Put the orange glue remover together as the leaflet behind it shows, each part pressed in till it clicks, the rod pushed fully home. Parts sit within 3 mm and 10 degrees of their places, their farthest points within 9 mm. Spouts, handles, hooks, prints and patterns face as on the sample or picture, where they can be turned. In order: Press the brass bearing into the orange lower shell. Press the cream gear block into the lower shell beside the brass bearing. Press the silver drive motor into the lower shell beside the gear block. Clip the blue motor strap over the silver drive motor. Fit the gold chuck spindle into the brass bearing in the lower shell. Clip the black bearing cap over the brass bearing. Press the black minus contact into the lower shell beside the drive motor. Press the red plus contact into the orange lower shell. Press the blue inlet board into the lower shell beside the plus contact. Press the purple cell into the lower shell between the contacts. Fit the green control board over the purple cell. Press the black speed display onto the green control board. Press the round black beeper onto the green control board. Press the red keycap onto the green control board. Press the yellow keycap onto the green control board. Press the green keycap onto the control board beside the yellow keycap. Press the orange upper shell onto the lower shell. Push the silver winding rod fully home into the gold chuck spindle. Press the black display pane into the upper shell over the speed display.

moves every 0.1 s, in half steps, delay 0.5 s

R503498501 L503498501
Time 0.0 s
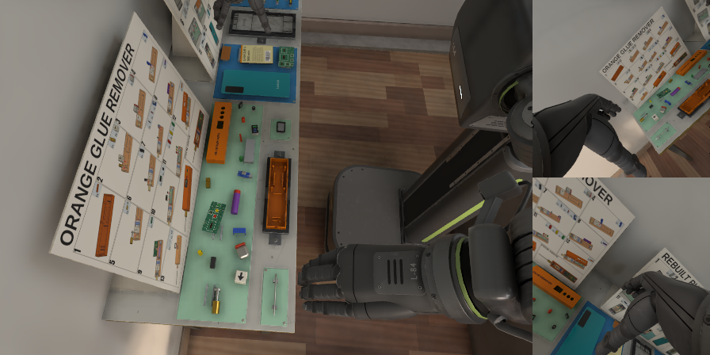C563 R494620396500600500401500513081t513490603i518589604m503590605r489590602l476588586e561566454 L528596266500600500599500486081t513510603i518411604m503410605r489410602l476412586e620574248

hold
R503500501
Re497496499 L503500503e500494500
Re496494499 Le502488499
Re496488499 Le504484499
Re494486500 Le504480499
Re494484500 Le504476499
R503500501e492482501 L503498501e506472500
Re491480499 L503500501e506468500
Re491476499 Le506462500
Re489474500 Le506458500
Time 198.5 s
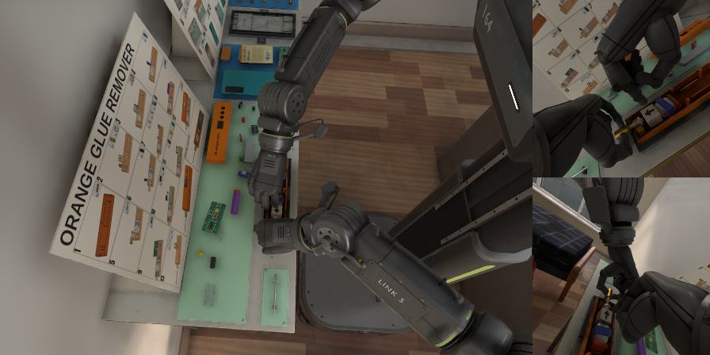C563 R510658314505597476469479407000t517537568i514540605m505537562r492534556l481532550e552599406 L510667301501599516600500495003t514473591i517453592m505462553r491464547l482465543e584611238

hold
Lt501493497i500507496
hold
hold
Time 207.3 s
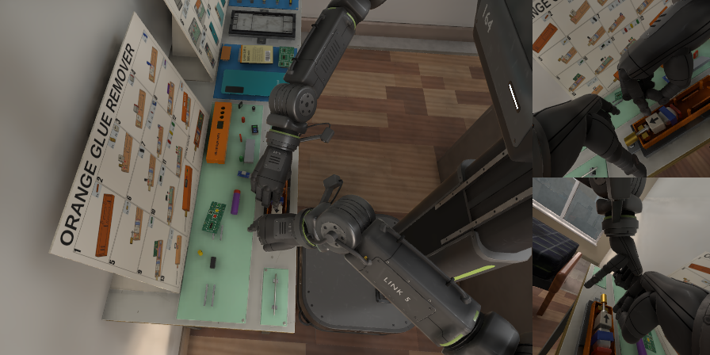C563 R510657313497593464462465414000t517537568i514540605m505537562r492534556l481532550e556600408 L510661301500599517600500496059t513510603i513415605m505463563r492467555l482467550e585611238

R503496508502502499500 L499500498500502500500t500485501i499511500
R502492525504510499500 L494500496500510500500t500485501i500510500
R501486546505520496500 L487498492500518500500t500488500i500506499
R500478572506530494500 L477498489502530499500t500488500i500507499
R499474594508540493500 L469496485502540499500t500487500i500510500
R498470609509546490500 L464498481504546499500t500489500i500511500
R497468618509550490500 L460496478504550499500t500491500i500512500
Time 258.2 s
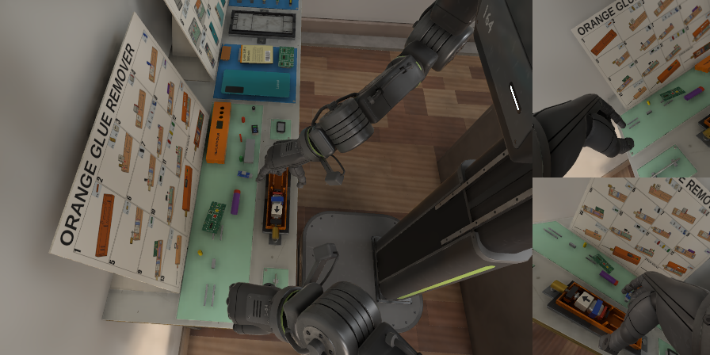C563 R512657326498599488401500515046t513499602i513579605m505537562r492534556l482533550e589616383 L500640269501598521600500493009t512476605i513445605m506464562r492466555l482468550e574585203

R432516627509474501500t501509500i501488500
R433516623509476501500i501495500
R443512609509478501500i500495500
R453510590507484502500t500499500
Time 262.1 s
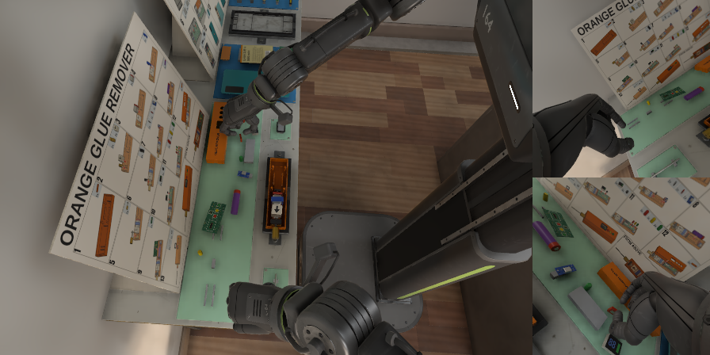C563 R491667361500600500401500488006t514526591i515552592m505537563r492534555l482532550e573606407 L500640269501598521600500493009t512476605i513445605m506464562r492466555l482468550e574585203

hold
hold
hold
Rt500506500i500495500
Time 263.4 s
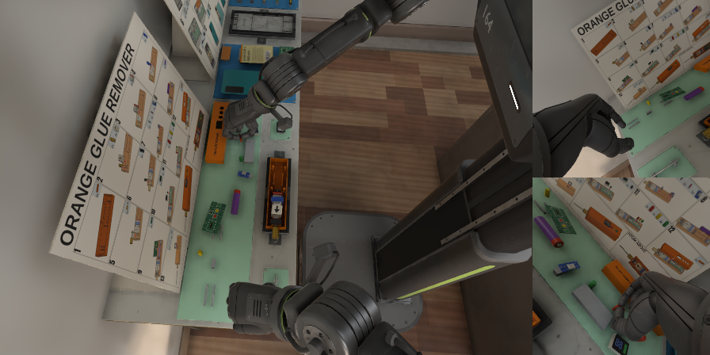C563 R491669360500600500401500488000t514532591i516546592m505537562r492534555l482532550e573607406 L500640269501598521600500493009t512476605i513445605m506464562r492466555l482468550e574585203

Rm500500497l501500498
Rr500500498
Rm500500497r500500498l500500498
hold
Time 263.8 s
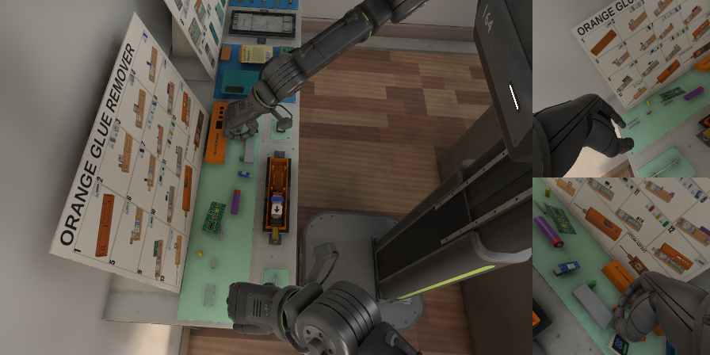C563 R491669360500600500401500488000t514532590i516545591m505537561r492534554l482532549e573607406 L500640269501598521600500493009t512476605i513445605m506464562r492466555l482468550e574585203

Rm500500498r500500498l500500498
R501498502
hold
R501494502m500501499r500501499l500501499
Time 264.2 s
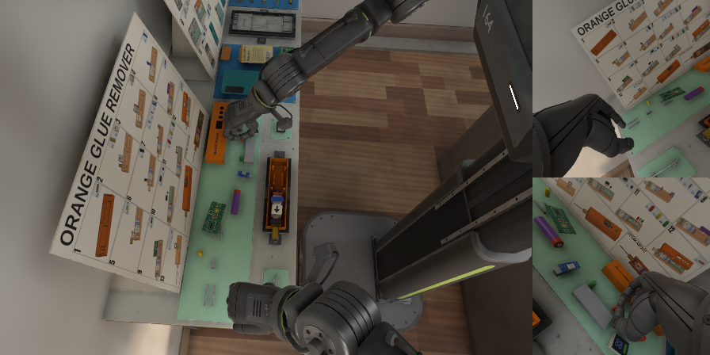C563 R491669360500600500401500488000t515533590i517545592m505537556r492534551l482533546e573607406 L500640269501598521600500493009t512476605i513445605m506464562r492466555l482468550e574585203

R503486501
R503474501
R504460499500498500500
R507452495500492500500t501504498r499501499l500501500
R512454492500482500500
R518464485500472500500
R525478481500462500500
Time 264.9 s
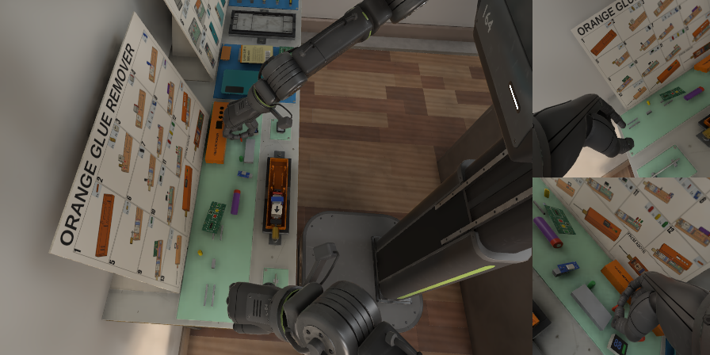C563 R491669360500600500401500488000t515533590i517545592m505537555r492534549l482533544e573607406 L499640269501598521600500493009t512476605i513445605m506464562r492466555l482468550e574585203

R529488475500456500500
R531494474500452500500
R534498471500450500500
R534498471500448500500e473470533
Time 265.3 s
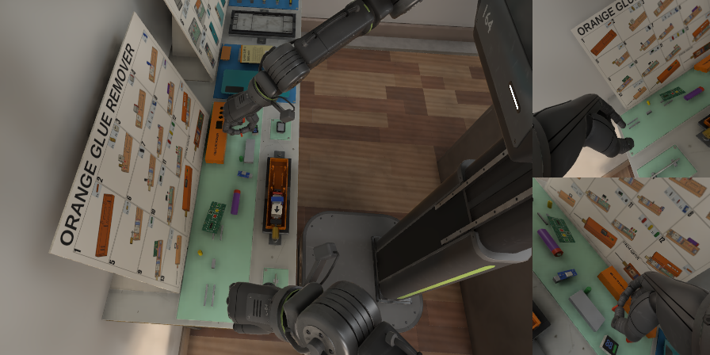C563 R491662360500600500401500485000t515533590i517545592m505538554r491535548l482534544e573605409 L500640269501598521600500493009t512476605i513445605m506464562r492466555l482468550e574585203

R534498471500448500500
R532498472499448498500
R532500472499448498500
R532500472497448499500
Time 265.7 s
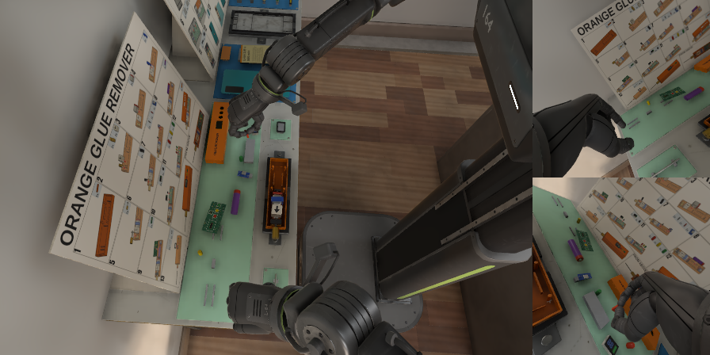C563 R496660356500600500408500461000t515533590i517545592m505538554r491535548l482534544e571601415 L500640269501598521600500493009t512476605i513445605m506464562r492466555l482468550e574585203

R532500472498450501500
R532498472498450501500
R532498472500450500500
R532498472499448498500
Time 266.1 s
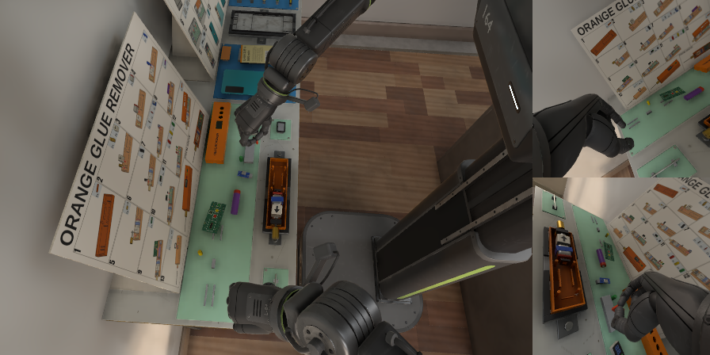C563 R500660352500600501420501440000t515533590i517545592m505538554r491535548l482534544e568598418 L500640269501598521600500493009t512476605i513445605m506464562r492466555l482468550e574585203

R532498470499448498500
R532500470499450498500
R529500473500454500500
R526502478500462500500
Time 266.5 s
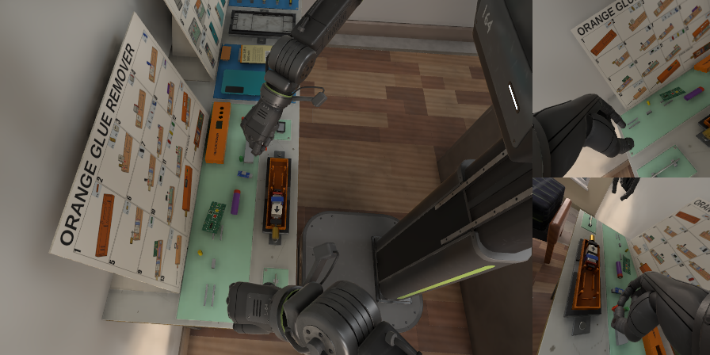C563 R505660347500600501442500419000t515533590i517545592m505538554r491535548l482534544e562593421 L499639269501598521600500493009t512476605i513445605m506464562r492466555l482468550e574585203

R520504485498472501500
R514504491498482501500
hold
R504500499500496500500
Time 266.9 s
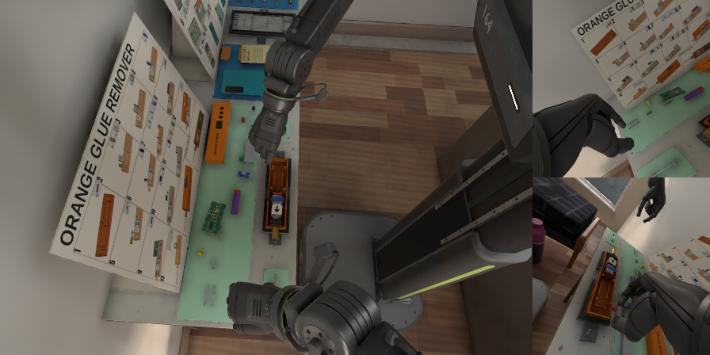C563 R509660343500600501463501407000t515533590i517545592m505538554r491535548l482534544e558591421 L499640269501598521600500493009t512476605i513445605m506464562r492466555l482468550e574585203

hold
hold
R502500499
hold
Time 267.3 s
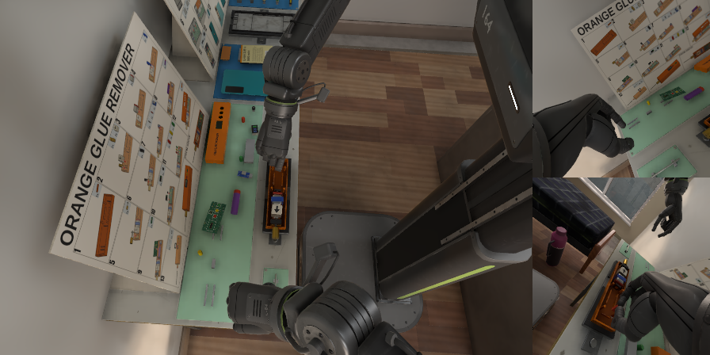C563 R513660340500600500480500402000t515533590i517545592m505538554r491535548l482534544e555591420 L499640269501598521600500493009t512476605i513445605m506464562r492466555l482468550e574585203

hold
hold
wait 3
R503502501
R503512501
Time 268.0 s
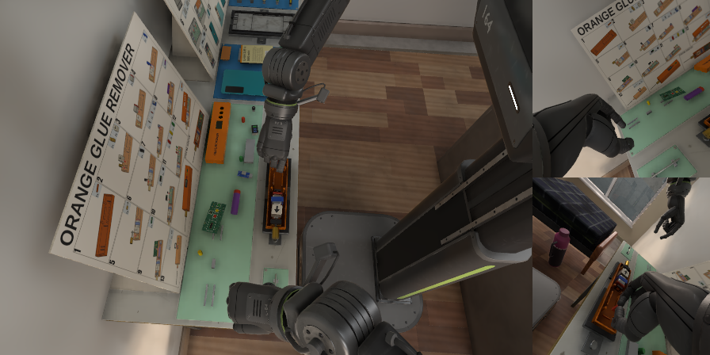C563 R513661339500600500482500402000t515533590i517545592m505538554r491535548l482534544e555591419 L499640269501598521600500493009t512476605i513445605m506464562r492466555l482468550e574585203

R503520501
R503528501
R501530502
R501526502
R502518499500498500500
R502510499
hold
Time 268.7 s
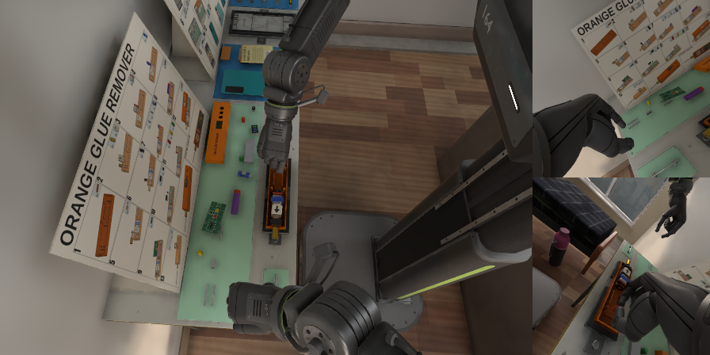C563 R513662339500600500482500402000t515533590i517545592m505538554r491535548l482534544e555591419 L500640269501598521600500493009t512476605i513445605m506464562r492466555l482468550e574585203

hold
hold
R503500501
hold
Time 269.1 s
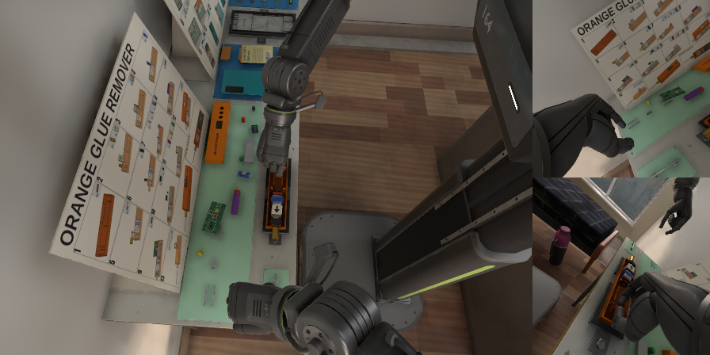C563 R513667339500600500482500402000t515533590i517545592m505538554r491535548l482534544e555593417 L499640269501598521600500493009t512476605i513445605m506464562r492466555l482468550e574585203

hold
hold
hold
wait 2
R503500501
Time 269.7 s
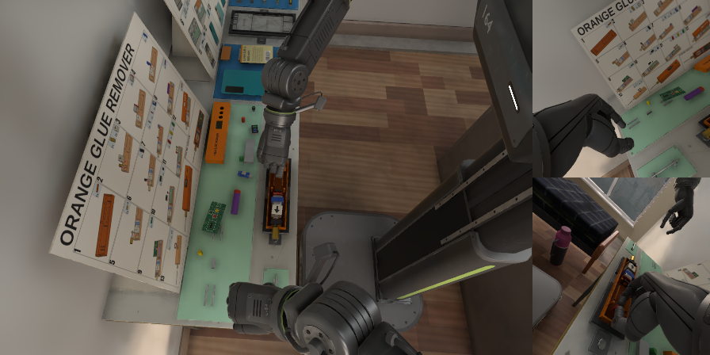C563 R513667339500600500482500402000t515533590i517545592m505538554r491535548l482534544e554593417 L500640269501598521600500493009t512476605i513445605m506464562r492466555l482468550e574585203

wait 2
Rt501502499i500498499
Rt499500500i500499500
Rt500499500i500501500
Rt500498500i500502500
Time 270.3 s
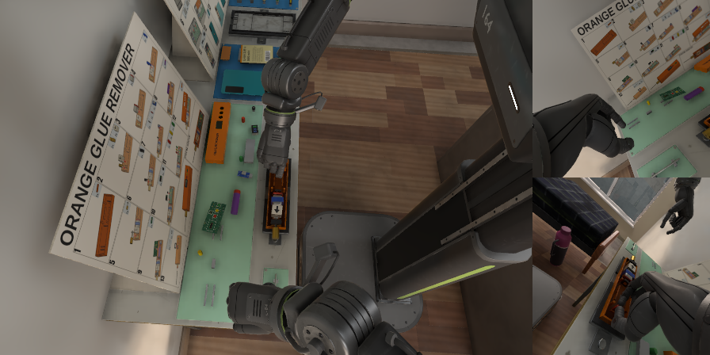C563 R513667339500600500482500402000t515533590i517545592m505538554r491535548l482534544e554593417 L499640269501598521600500493009t512476605i513445605m506464562r492466555l482468550e574585203

Rt500498500i500503500
Rt500497500i500503500
Rt500496500i499505500m500499503r500499502l500499502
Rt500497500m500500505r501498503l500498503
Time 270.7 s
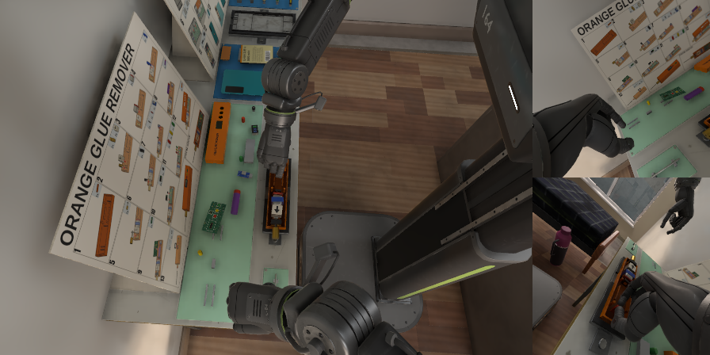C563 R513667339500600500482500402000t515532591i516545592m505538554r491535548l482534544e555593417 L499640269501598521600500493009t512476605i513445605m506464562r492466555l482468550e574585203

Rm500499506r500499505l501498503
Rl501499502
R502498499i499500500m500500503r500501503
R502492499r500500502l500500501
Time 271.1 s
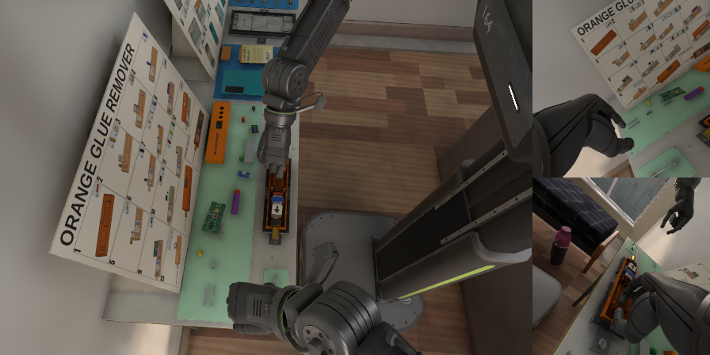C563 R513667339500600500482500402002t515529591i516549592m505537555r491535549l482534544e555593417 L499640269501598521600500493009t512476605i513445605m506464562r492466555l482468550e574585203

R502482499l500500501
R501468502500502500500r500500501l500500501
R501464502499510498500r500500501l500500501
R501468502497522499500l500500501
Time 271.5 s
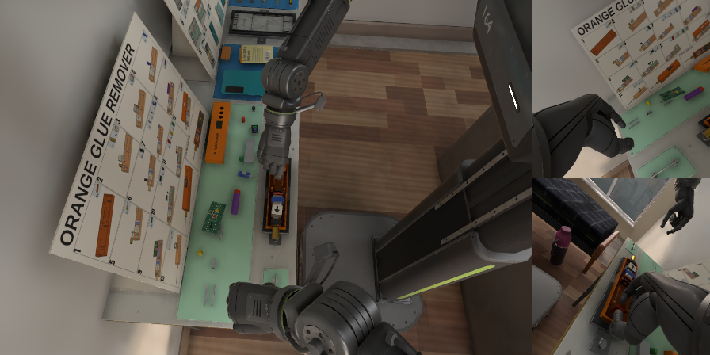C563 R513667339500600500482500402005t515527591i515552592m505536561r491534553l482532548e555593417 L499640269501598521600500493009t512476605i513445605m506464562r492466555l482468550e574585203

R503480501499536496500
R503490503499544496500
R503494501499550496500
R503498501497552497500
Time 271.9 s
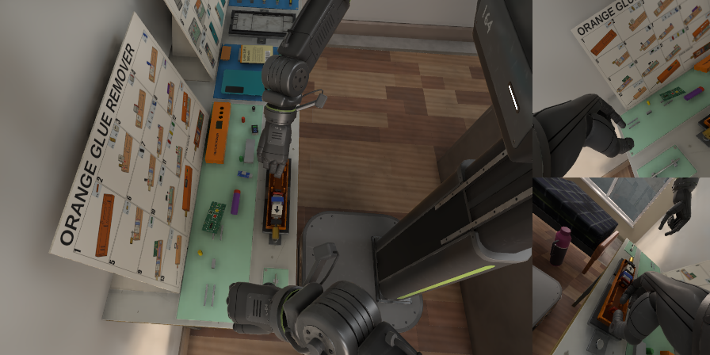C563 R513664339500600500482500402005t515527591i515552592m505537562r492534555l482532549e555592418 L499640269501598521600500493009t512476605i513445605m506464562r492466555l482468550e574585203

R501500502497554497500
R501500502497554497500
R501500504497554497500
R503498503497554497500
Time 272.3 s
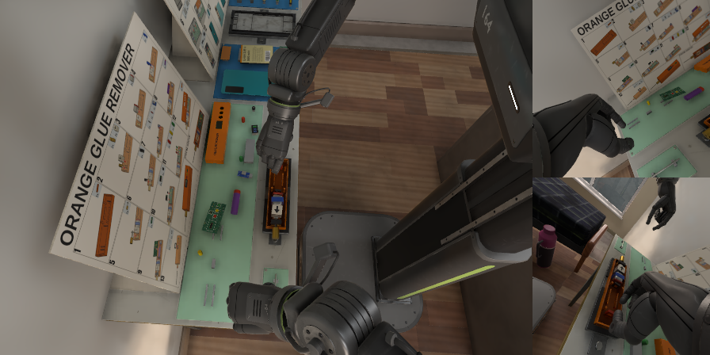C563 R513661340502600500465501406005t515527591i515552592m505537562r492534556l482532549e558593420 L500640269501598521600500493009t512476605i513445605m506464562r492466555l482468550e574585203

R503498503497554497500
R503500503497554497500
R503500503497554499500
R503500503497554499500
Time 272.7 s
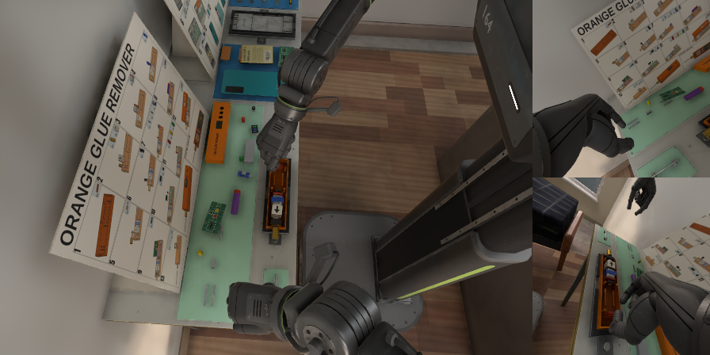C563 R513661340504600497440500420005t515527591i515552592m505537562r492534556l482532549e565597418 L500640269501598521600500493009t512476605i513445605m506464562r492466555l482468550e574585203

R503500503496554499500
R503500503496552499500
R501500504496552499500
R503500503496552499500
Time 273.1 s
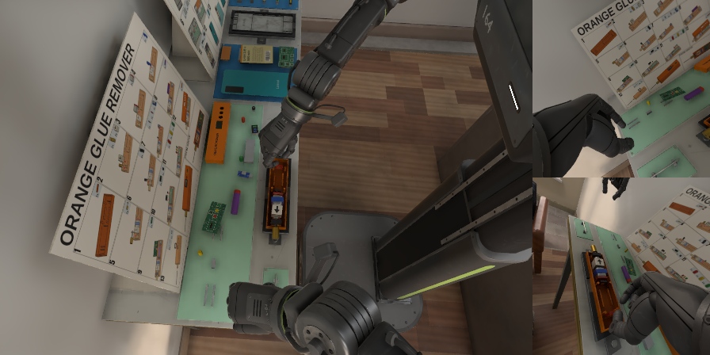C563 R513661340505600494418500443005t515527591i515552592m505537562r492534556l482532549e576603414 L500640269501598521600500493009t512476605i513445605m506464562r492466555l482468550e574585203

R503498503497546499500e539520455
R503498503498536501500
R503498501498524501500
hold
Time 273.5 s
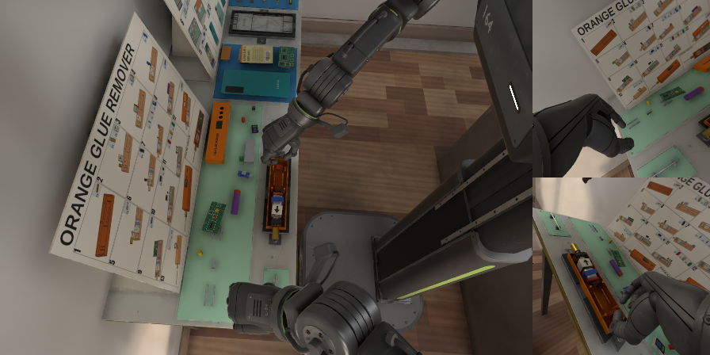C563 R513661340504599490406500465005t515527591i515552592m505537562r492534556l482532550e583606409 L500640269501598521600500493009t512476605i513445605m506464562r492466555l482468550e574585203

hold
hold
hold
R503500501i500501500
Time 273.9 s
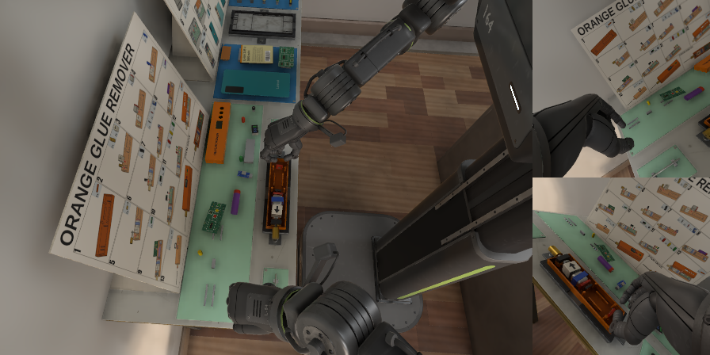C563 R513661340501599488401500490005t515527591i515552592m505537562r492534556l482532550e590610401 L500640269501598521600500493009t512476605i513445605m506464562r492466555l482468550e574585203

Rt510505501i499508504m500499505r500500501
Rt529518499i498526508m499507526r500500514l500500504
Rt538533490i503554499m497543543r497522540l497507525
Rt530543479i506554489m498581526r494566539l489537537
Rt508545471i508536486m500580499r494582513l482561523
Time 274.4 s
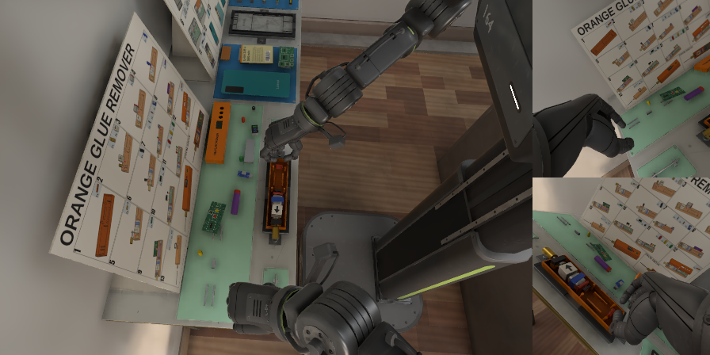C563 R513661340501599487400500492005t515527591i515552592m505537562r492534556l482532550e591610400 L499640269501598521600500493009t512476605i513445605m506464562r492466555l482468550e574585203

Rt494532477i506513491r497562490l486560500
Rt493515487i503506494m501517488l494532490
Rt496501500i499495505m500501499r500508494l499510493
Rt498488509i493471519m499465515r501485509l500497502
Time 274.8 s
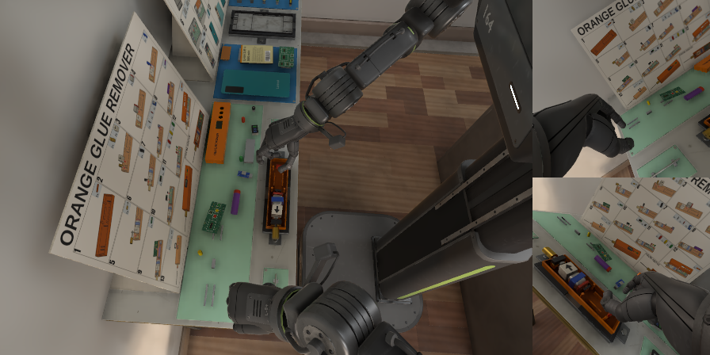C563 R513661340501599487400500492015t549548588i514593599m504558601r490541585l483534566e591610400 L500640269501598521600500493009t512476605i513445605m506464562r492466555l482468550e574585203

Rt490476513i492441522m500425503r503441510l505471510
Rt480467509i495434512m501421472r505420482l513442496
Rt472463499i499456502m502450461r505439461l515443471
Rt479474494i501483498r503475460l506466463
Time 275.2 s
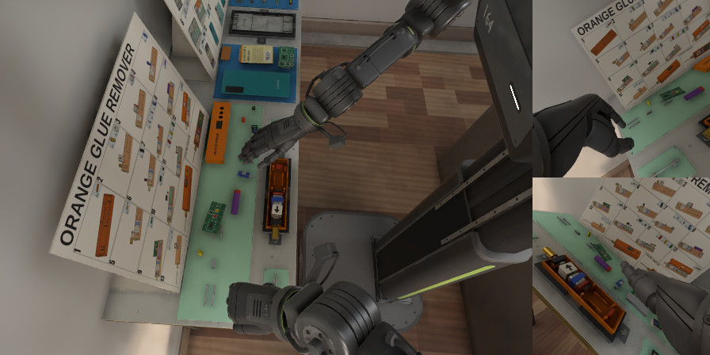C563 R513661340501599487400500492022t551586561i522617585m504624590r486616587l465596578e591610400 L499640269501598521600500493009t512476605i513445605m506464562r492466555l482468550e574585203

Rt487484495i500496499m501498492r501496481l504492476
Ri500497499m500499495r500500493
Ri500497499m500500496l501501498
Rt498499499i501497499
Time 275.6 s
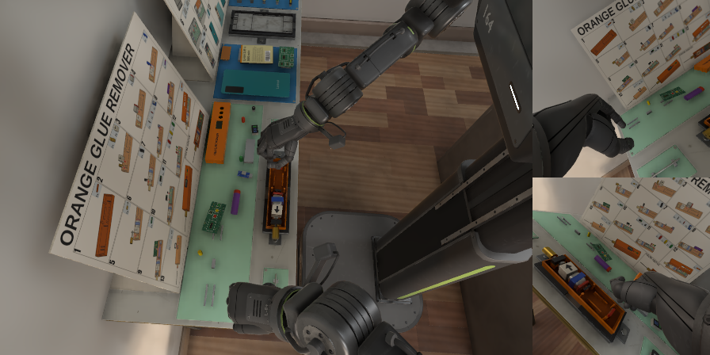C563 R513661340501599487400500492000t536559574i513552607m504543583r490545586l477552583e591610400 L499640269501598521600500493009t512476605i513445605m506464562r492466555l482468550e574585203

hold
R502500499i500499500
hold
hold
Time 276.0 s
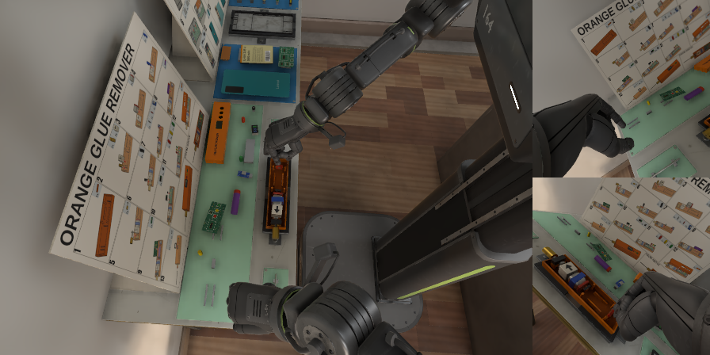C563 R513661340501599487400500492000t519538569i514542605m505537565r491534556l481532552e591610400 L499640269501598521600500493009t512476605i513445605m506464562r492466555l482468550e574585203

R503500501
hold
hold
hold
R503502501
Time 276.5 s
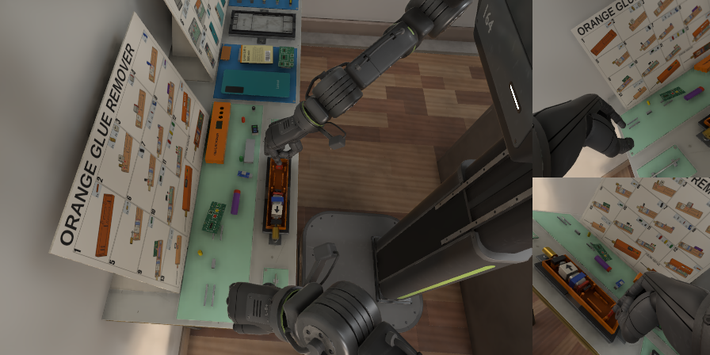C563 R513661340501599487400500492000t518537568i514541605m505537563r491534556l481533551e591610400 L499640269501598521600500493009t512476605i513445605m506464562r492466555l482468550e574585203

R503506501
R503508501
R503510501
R501508502
R501508502
R501508502
R501510502
